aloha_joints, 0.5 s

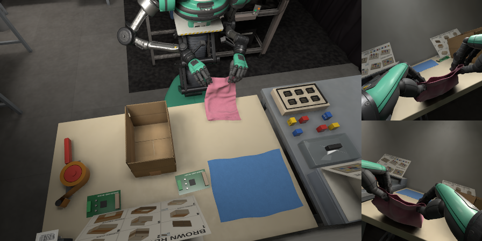R joints 18 50 -53 132 -37 -44 97, 452 -42 926, 60 46 -66, 74 -2 67, 0, tips 15 39 124, 21 51 126, 6 49 125, -13 47 122, -27 49 110. L joints -13 -3 -11 135 10 -48 3, 455 70 918, 47 -39 -79, -85 3 -52, 0, tips 16 -42 124, 22 -53 126, 2 -47 125, -13 -47 122, -27 -49 109. Torso joints 258. Base. Camera 1118 -308 1711, -50 9 -86, 17 99 0
[-0.222, -0.058, -0.195, 2.359, 0.182, -0.831, 0.047, 0.00, 0.016, -0.042, 0.124, 0.022, -0.053, 0.126, 0.002, -0.047, 0.125, -0.013, -0.047, 0.122, -0.027, -0.049, 0.109, 0.309, 0.871, -0.918, 2.310, -0.650, -0.768, 1.691, 0.00, 0.015, 0.039, 0.124, 0.021, 0.051, 0.126, 0.006, 0.049, 0.125, -0.013, 0.047, 0.122, -0.027, 0.049, 0.110, 0.258, 0.000, 0.000, 0.000]

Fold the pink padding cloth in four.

[-0.108, -0.047, -0.240, 2.371, 0.052, -1.071, 0.188, 0.01, 0.021, -0.081, 0.101, 0.018, -0.027, 0.114, 0.006, -0.037, 0.119, -0.013, -0.047, 0.122, -0.027, -0.049, 0.109, 0.481, 0.908, -0.928, 2.355, -0.164, -0.887, 1.532, 0.00, 0.021, 0.080, 0.101, 0.018, 0.027, 0.114, 0.005, 0.037, 0.119, -0.013, 0.047, 0.122, -0.027, 0.049, 0.110, 0.258, 0.000, 0.000, 0.000]
